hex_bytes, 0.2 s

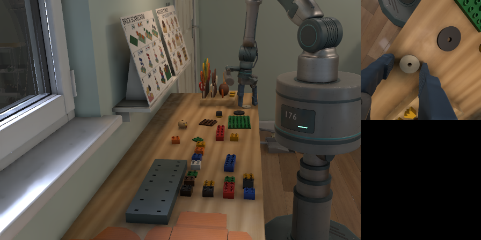R 280 547 1877, -11 99 -3, -97 -12 -22, 60. Base. Camera 569, -1 31 95, 100 4 0

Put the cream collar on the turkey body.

7FF7DF8487FD7F780B569800800800
